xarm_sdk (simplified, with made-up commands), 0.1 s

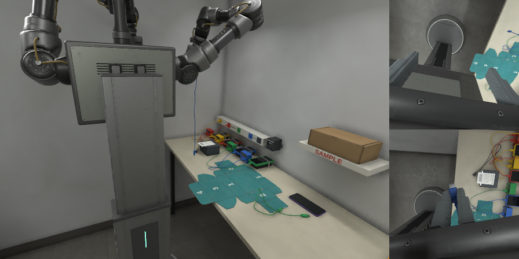R 339 -419 625, 38 11 -92, 28 -96 0, 11. L 260 -58 639, 0 0 -100, 0 -100 0, 110. Base. Camera -791 100 653, 85 -41 -32, -43 -90 3
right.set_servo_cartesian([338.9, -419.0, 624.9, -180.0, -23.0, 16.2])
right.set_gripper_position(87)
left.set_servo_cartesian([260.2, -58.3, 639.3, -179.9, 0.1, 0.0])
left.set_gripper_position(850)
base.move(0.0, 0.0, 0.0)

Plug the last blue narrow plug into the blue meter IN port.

right.set_servo_cartesian([338.8, -419.0, 625.0, -180.0, -23.0, 16.2])
right.set_gripper_position(0)
left.set_servo_cartesian([260.2, -58.4, 639.3, -179.9, 0.1, 0.0])
base.move(-0.1, 0.0, 0.0)
